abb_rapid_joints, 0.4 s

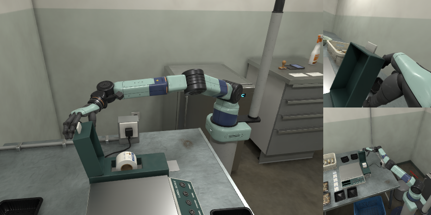R joints 145 -68 122 45 -52 -62 114, 771 397 1008, 12 65 -75, 63 53 57, 89, tips 15 -5 125, 24 99 125, 6 99 125, -10 40 66, -21 39 60. Camera 620 1099 1469, -17 -88 -45, -98 18 2
MoveAbsJ [144.5,-67.8,122.1,45.1,-52.3,-61.7,113.6], vmax, fine, tool0;
g_MoveTo 89.3;
Set_thumb [15.0,-5.3,124.8];
Set_index [23.7,99.1,125.3];
Set_middle [6.4,99.0,125.0];
Set_ring [-9.7,40.2,65.9];
Set_little [-21.5,39.2,59.6];

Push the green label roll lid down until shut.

MoveAbsJ [144.2,-67.9,122.3,45.1,-51.7,-61.3,113.0], vmax, fine, tool0;
g_MoveTo 89.5;
Set_middle [6.4,99.1,124.8];
Set_ring [-9.7,40.2,66.0];
Set_little [-21.3,39.2,59.7];
